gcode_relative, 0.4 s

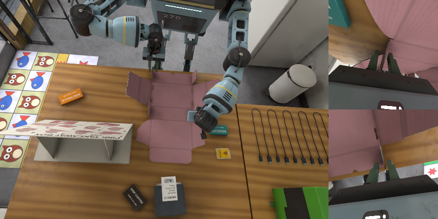R 368 -105 52, 21 2 -98, 11 -99 0, 25. L 579 150 31, -53 -5 -85, 10 -99 0, 25. Base. Camera 984 -17 889, -42 1 -91, -15 99 8

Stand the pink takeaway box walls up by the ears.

T1 G91 G1 X-0.1 Y0.1 Z-1.2 A0.0 B0.0 C0.0 S0.2
T2 G91 G1 X0.4 Y-0.4 Z-1.1 A0.0 B0.0 C0.0 S0.3
